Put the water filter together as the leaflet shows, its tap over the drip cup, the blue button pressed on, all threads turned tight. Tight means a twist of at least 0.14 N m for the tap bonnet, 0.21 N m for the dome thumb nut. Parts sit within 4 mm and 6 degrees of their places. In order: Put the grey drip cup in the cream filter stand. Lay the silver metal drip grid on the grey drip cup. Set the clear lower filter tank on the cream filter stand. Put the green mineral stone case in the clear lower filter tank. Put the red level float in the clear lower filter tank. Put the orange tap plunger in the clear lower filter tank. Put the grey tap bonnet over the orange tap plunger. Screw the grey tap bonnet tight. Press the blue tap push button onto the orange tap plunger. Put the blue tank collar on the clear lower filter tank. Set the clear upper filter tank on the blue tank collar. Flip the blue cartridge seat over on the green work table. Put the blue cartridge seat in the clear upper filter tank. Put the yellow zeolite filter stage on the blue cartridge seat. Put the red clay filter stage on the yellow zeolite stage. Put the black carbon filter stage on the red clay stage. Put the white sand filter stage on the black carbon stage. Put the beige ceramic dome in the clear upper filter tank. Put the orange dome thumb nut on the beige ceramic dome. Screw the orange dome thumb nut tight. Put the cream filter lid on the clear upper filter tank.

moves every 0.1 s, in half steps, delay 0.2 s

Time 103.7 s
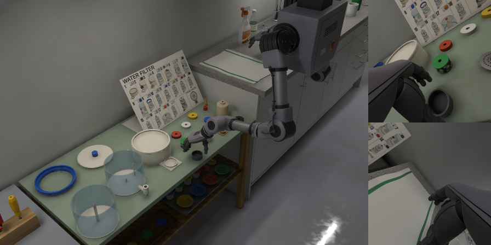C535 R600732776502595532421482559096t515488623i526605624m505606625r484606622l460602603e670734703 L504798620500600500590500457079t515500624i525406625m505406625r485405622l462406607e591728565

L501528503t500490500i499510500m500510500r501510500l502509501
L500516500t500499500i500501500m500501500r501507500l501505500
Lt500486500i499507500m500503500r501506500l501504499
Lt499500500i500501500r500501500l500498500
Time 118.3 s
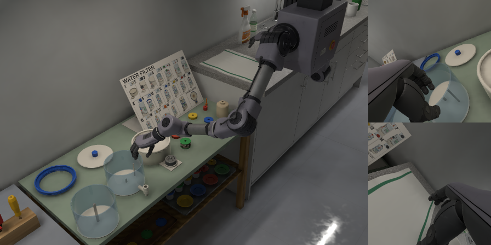C535 R600732776501595532421482559096t515488623i526605624m505606625r484606622l460602603e670734703 L441772579480598498598520498032t515477624i523430626m505430625r487429622l467429609e547707548

hold
L500536500
L499572497
L502592501
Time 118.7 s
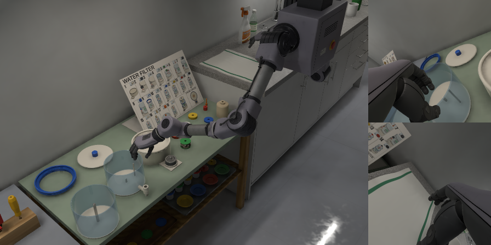C535 R600732776502595532421482559096t515488623i526605624m505606625r484606622l460602603e670734703 L440772579480598498598520497032t515477624i523430626m505430625r487429622l467429609e547707548

L502586501
L500568500
L500550500500500500500
L500526500
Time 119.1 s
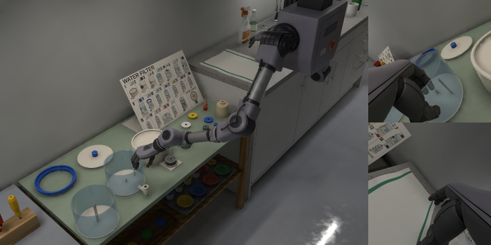C535 R600732776502595532421482559096t515488623i526605624m505606625r484606622l460602603e670734703 L440788579480598498598520497032t515477624i523430626m505430625r487429622l467429609e548717560

L500508500
hold
L500500500
Lt500498500i500502500m500502500r500502500l500502500
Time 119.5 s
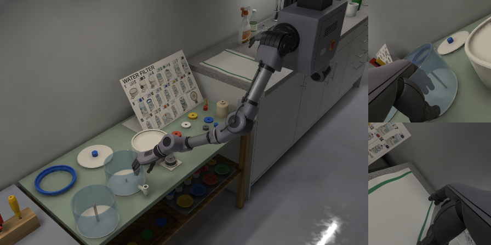C535 R600732776502595532421482559096t515488623i526605624m505606625r484606622l460602603e670734703 L440795579480598499598520497032t515477624i523430626m505430625r487429622l467429609e547720565

L500502500t500495500i499506500m500505500r500505500l501505500
Lm500505500
Lt500496500i499506500m500505500r500505500l501505500
Lt500496500i499506500m500505500r500505500l501505500
Li499506500m500505500r500505500l500499500
